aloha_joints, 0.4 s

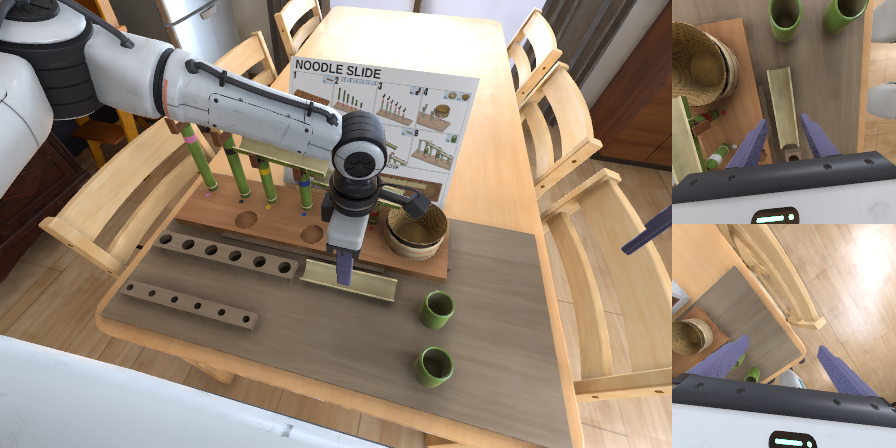R joints 124 71 -112 115 103 -94 88, 389 -342 972, 0 0 -100, -72 -70 0, 128. L joints 96 20 -112 100 92 -70 -13, 425 65 805, 0 1 -100, -100 1 0, 62. Torso joints 320. Base. Head 14 52. Camera 143 18 1282, 60 15 -79, 24 -97 0
[1.677, 0.357, -1.955, 1.740, 1.614, -1.226, -0.226, 0.49, 2.157, 1.237, -1.963, 1.999, 1.805, -1.645, 1.531, 1.00, 0.320, 0.000, 0.000, 0.000, 0.246, 0.907]

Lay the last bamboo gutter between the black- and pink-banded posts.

[1.655, 0.349, -1.985, 1.740, 1.582, -1.178, -0.208, 0.49, 2.151, 1.237, -1.949, 1.996, 1.807, -1.654, 1.531, 1.00, 0.317, 0.000, 0.000, 0.000, 0.247, 0.905]
